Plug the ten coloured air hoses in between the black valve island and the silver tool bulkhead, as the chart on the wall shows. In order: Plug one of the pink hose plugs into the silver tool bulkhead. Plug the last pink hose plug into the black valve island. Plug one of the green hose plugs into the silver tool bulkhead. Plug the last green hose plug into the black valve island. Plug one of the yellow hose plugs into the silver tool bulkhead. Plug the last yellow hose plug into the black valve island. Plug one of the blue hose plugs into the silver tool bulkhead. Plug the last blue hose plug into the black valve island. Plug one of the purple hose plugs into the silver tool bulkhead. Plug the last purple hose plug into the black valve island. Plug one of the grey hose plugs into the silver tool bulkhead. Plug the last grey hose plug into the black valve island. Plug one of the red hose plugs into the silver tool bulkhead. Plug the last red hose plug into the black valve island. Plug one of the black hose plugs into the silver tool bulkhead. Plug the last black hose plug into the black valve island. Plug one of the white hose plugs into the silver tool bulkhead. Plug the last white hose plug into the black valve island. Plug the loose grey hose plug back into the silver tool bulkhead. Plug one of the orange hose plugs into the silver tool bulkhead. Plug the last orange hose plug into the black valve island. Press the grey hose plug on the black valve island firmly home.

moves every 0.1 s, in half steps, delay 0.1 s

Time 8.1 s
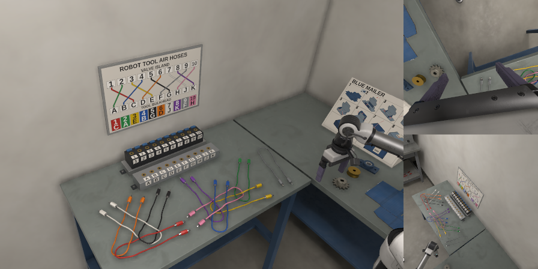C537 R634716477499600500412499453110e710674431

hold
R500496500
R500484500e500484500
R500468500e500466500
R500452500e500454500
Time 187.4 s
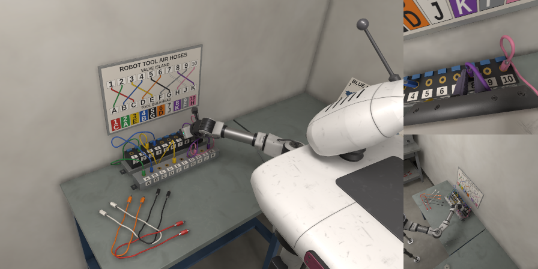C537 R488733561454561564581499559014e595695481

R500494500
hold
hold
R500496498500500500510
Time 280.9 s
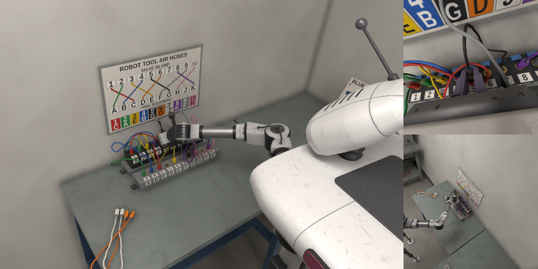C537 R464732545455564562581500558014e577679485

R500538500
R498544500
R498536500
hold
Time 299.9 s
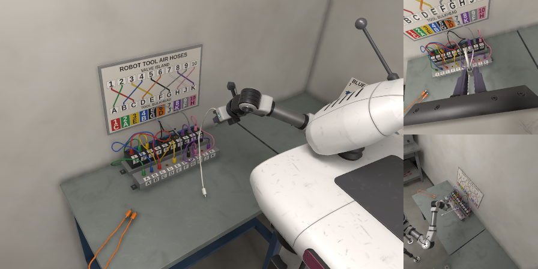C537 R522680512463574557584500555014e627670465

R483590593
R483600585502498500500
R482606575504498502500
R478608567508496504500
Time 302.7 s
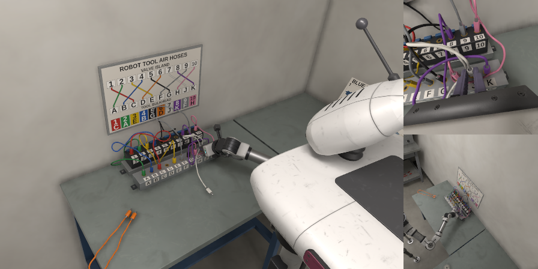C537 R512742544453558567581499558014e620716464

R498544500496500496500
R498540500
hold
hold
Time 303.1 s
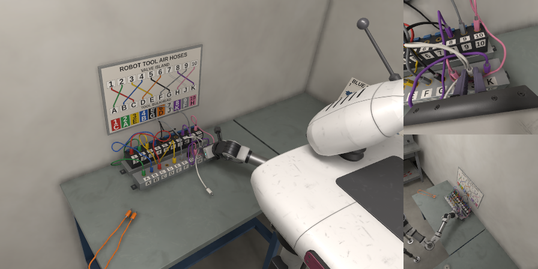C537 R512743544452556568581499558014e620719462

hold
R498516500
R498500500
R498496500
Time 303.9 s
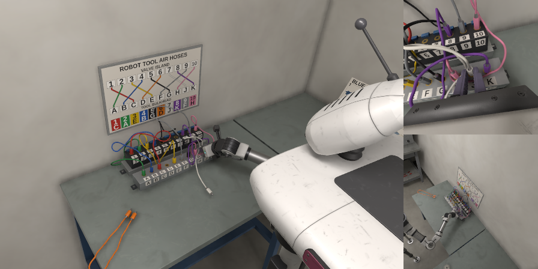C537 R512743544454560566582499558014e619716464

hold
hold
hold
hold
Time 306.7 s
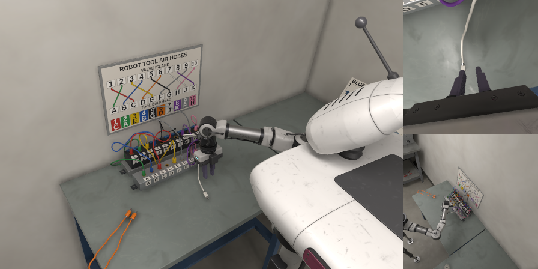C537 R518739493509599488581500559024e602685480

hold
hold
hold
R496512492488506493500
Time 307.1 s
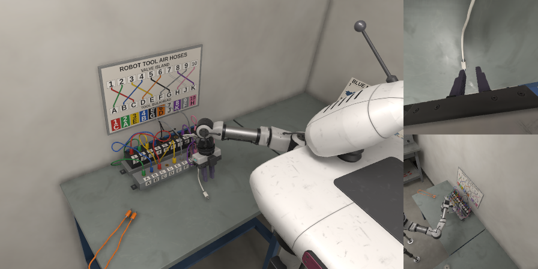C537 R518740490513598483581500559024e599684481

R493524484473514483500
R491538478461520476500
R491544474454522473500
R493546476457520476500
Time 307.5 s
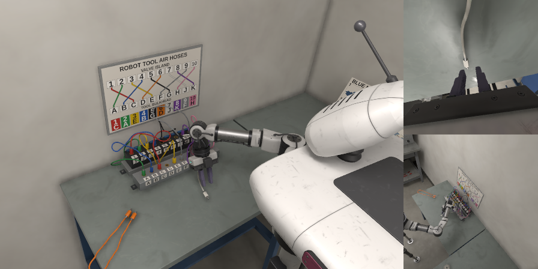C537 R517746487522590461587500550024e592688482

R493544484465516482500e443458511
R498538492479508489500
R500526500492504496500
R500518498
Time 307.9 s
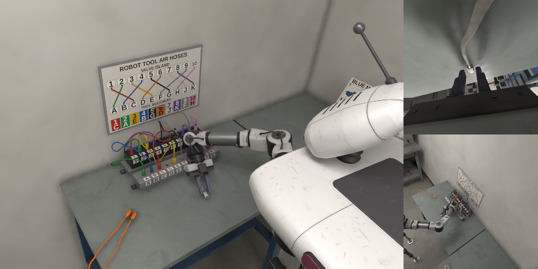C537 R516755484528576441591500542024e581686484

R500506502500500500500
hold
R500500500
hold
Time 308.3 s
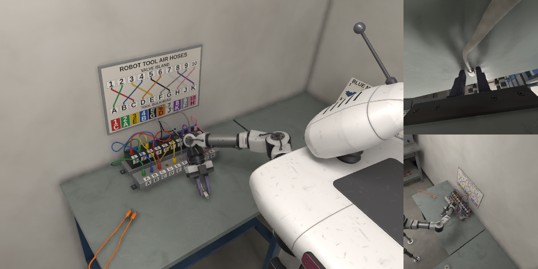C537 R516756484527575440591500542024e580687484

hold
R500500500500500500476
hold
hold
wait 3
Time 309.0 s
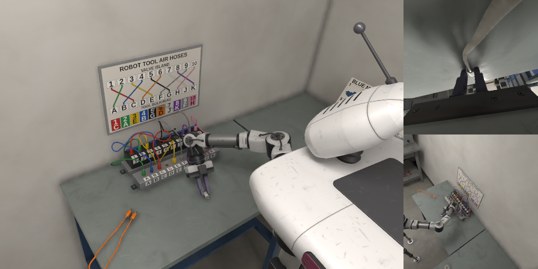C537 R516756484527576440591500542014e580687484

hold
hold
R500476500504500502500
R500448500508498504500
R500416502516496507500
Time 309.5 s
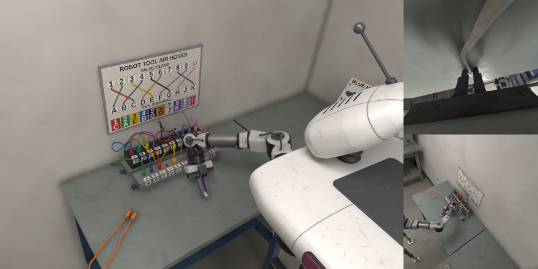C537 R516755484527576441591500542013e581686484

R500394506523496511500
R499376512529496514500
R499370516533496514500
R499368520533496516500
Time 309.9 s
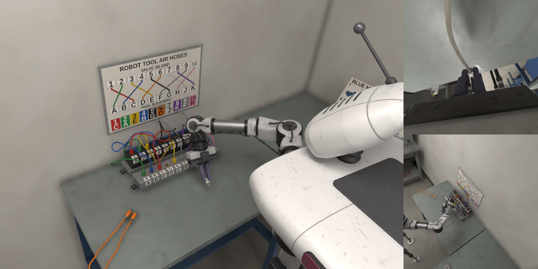C537 R516734485522587455590500544013e588671482

R499372522533496516500
R501384522535496518500
R503402520537494520500
R507434518543494524500e562466466
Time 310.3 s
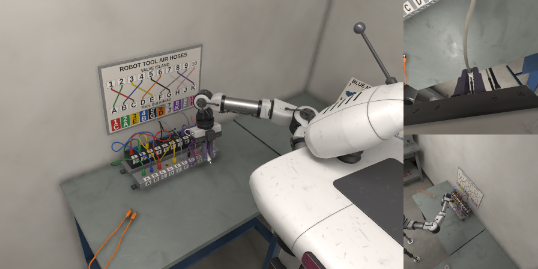C537 R515707490512597479588500547013e595653476

R511464517550492527500e577510476
R507486524554492529500e581528477
R500498534550494529500e569528476
R479502555542496526500e535522490
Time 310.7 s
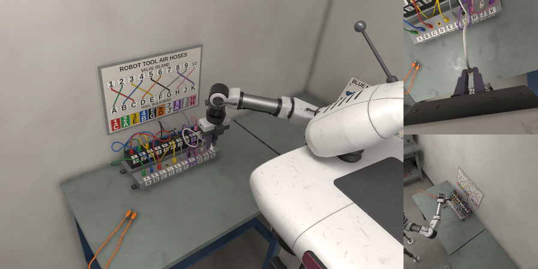C537 R517698494492599513586500551013e610652470

R458506580533496520500
R442508601527496517500
R432510612523496515500
R428508616523496515500
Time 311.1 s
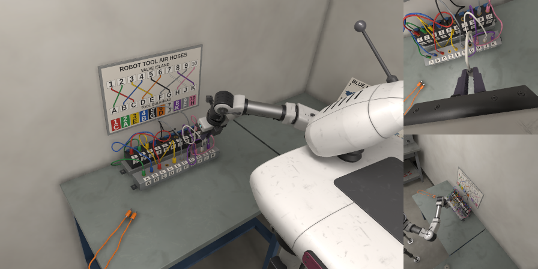C537 R510698509477590537584500554012e612656471

R428510616523496513500
R428512616523498513500
R430516614521498515500
R436530604523496515500
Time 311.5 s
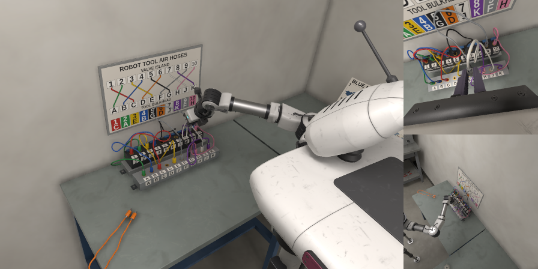C537 R494700533467581549583500556012e600662478

R443548591523496515500
R456566569519498513500
R471576546515498509500
R483574525510498505500
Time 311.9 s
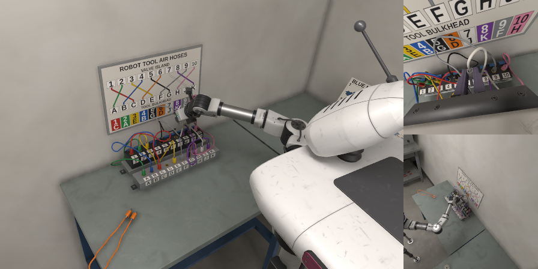C537 R482709552458569559582500558012e591672482

R493566512504500504500
R496552504502500502500
R498538502
R500520500
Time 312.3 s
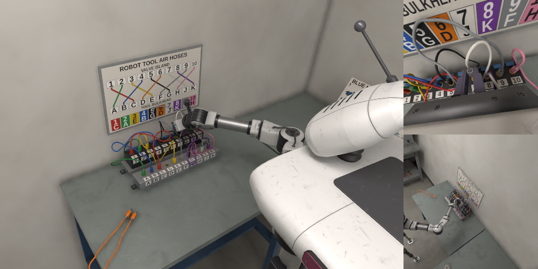C537 R480723555456565562581500558012e589682483

hold
hold
hold
hold
R500510500
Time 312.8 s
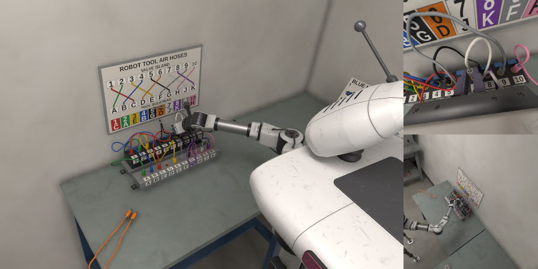C537 R480725555456565562581500558012e589683483

R502518502
R500522502
R500522502
R500524500
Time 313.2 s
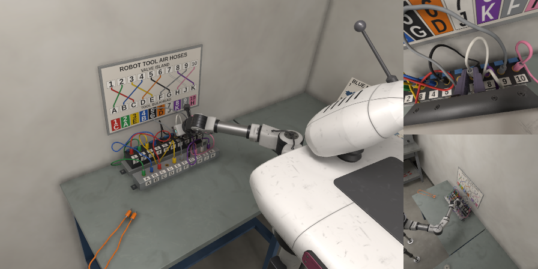C537 R480728556456565562581500558012e589685483

R500526498
R500518500
hold
R500510500498500500500
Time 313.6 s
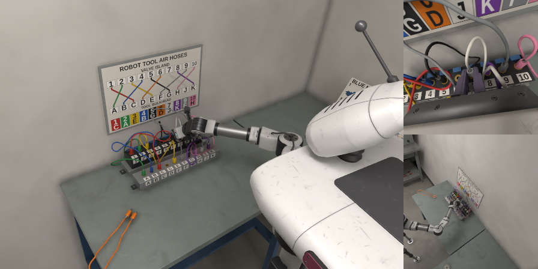C537 R480731555455564563581500558012e589687483

hold
R500512500
R498522500
R498534500
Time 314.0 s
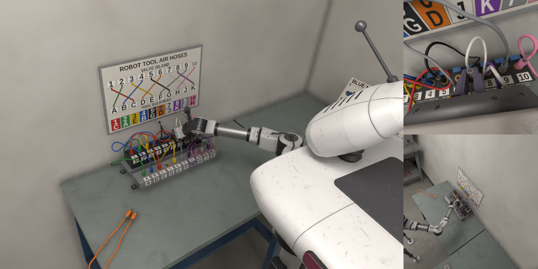C537 R480732555455564563581500558012e590687483

R500538500
R500544500
R498540500
hold
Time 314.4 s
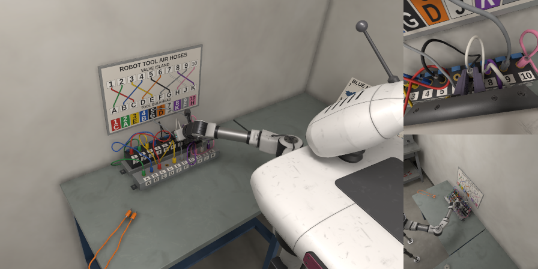C537 R480733555454562564581500558012e590690483

hold
R500516500
R500500500e494482502
R500496500e494482502
Re494490502
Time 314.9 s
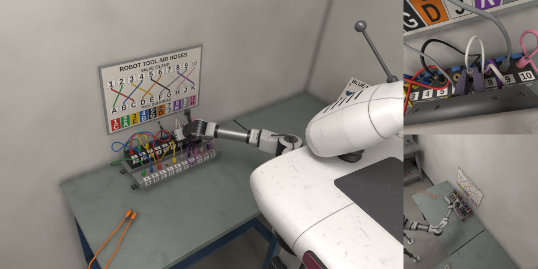C537 R480733556455563563581500558012e590689483

hold
hold
R500498498500500500512
R500500498
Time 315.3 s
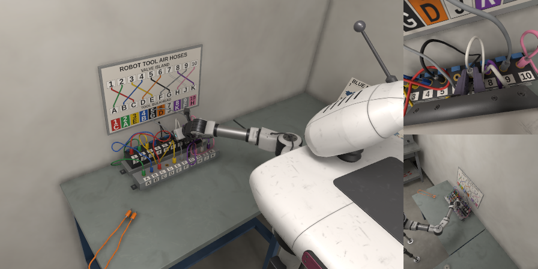C537 R480733556456565562581500558012e589687483

hold
hold
hold
R500504502
hold
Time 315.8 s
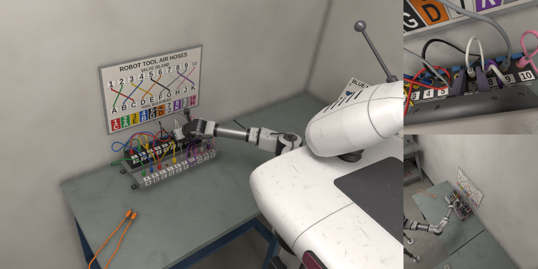C537 R480733555455564562581500558024e589687483

hold
hold
R509486485
R516468469498496498500
R525444446494490494500
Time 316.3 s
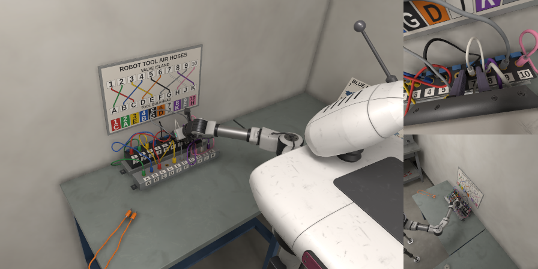C537 R481731554455565562581500558024e590687483

R526430428489482491500
R523424413485474489500
R519430403483466485500
R508450393483458481500
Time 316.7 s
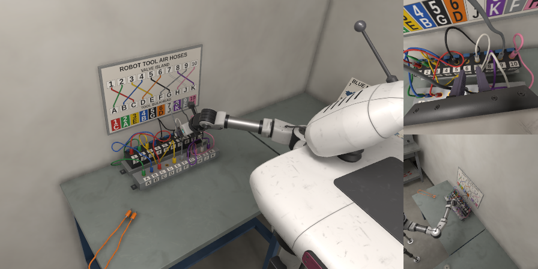C537 R486717538452572550572500570024e600677480

R498474388483452479500
R489500380485448477500
R483516377485446477500
R477524377487444475500
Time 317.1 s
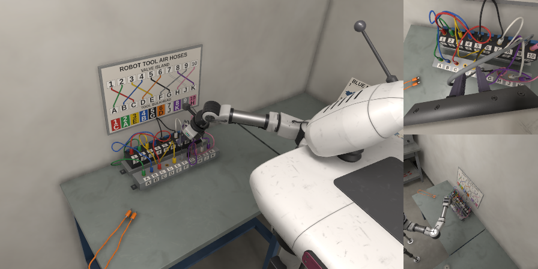C537 R486713514451584525544499590024e603669478

R471524383491442474500
R456520392493440474500
R438512399493440474500
R424508400494438472500
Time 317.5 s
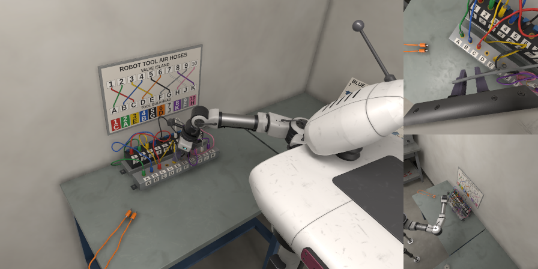C537 R481721497464593505506497600019e595669481

R414504395494436472500
R508488496500508504500 B500500500
hold
B500500500
